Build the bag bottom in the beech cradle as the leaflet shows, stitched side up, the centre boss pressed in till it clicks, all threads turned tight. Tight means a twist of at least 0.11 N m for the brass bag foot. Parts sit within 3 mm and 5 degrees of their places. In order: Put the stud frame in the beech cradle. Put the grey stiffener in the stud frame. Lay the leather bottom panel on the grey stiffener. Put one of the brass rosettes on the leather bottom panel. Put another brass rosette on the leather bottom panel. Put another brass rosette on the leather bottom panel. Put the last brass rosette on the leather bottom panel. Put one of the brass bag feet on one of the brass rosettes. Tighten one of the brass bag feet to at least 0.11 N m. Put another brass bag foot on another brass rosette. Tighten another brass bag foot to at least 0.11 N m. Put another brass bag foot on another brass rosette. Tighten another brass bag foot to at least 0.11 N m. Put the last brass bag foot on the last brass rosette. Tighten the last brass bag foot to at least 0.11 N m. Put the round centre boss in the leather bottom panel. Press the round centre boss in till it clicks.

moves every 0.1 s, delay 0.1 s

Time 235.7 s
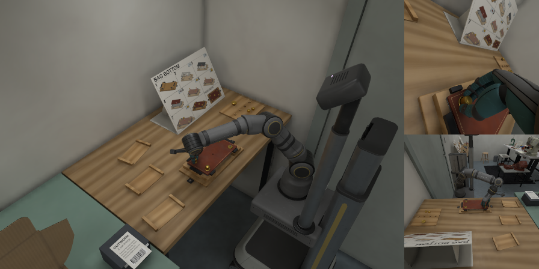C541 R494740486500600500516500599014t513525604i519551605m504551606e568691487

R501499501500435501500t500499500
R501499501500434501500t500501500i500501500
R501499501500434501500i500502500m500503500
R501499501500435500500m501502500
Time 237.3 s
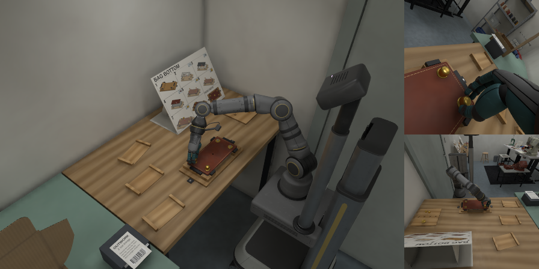C541 R494740485499600501467501405020t513523604i520555605m505556605e578691510

R501502501499447499500
R501502501500467499500
hold
hold
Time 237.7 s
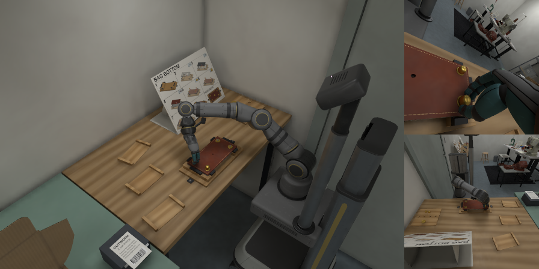C541 R494740486499600500529500404020t513523604i520555605m505556605e561705509

R501500501500499499500
hold
hold
R500499501500501500500t500503500i500497500m500496500
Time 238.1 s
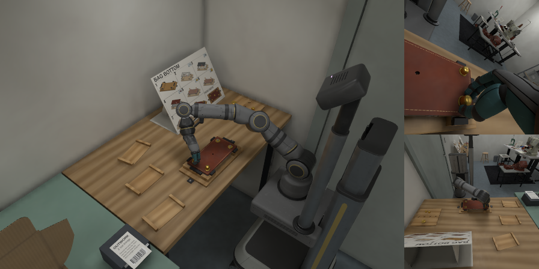C541 R494740486500600500533500405020t513523604i520555605m505556605e559706508

R500499501500502500500t500505500i500495500m500494500
R500499501500504500500i500495500
R501499501500506500500t500504500i500499500m500494500
R501499501500509500500t500499500m500494499
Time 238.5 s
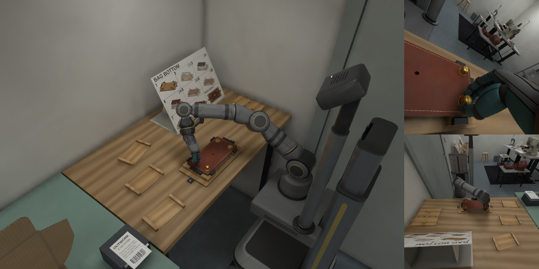C541 R494740486500600500531500405013t513526604i520552606m505551606e560706508

R501500501500514500500t500503499i500497499m500498499
R500500501500525500500t501508497i499494498m500497497
R500499501500537500500t501514496i499493498m499496497
R501498501500550500500t502511497
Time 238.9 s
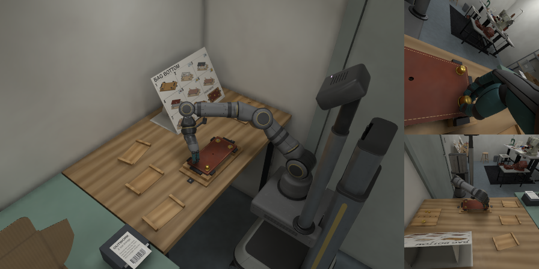C541 R494740486500600500520500402012t513526604i520551605m506549606e564702510

R501498500499559500500t502512496
R501499500499565500500t502510497
R501499500500568501500t503511496i499494498
R501499501500568501500t503513496i499494498m500495498
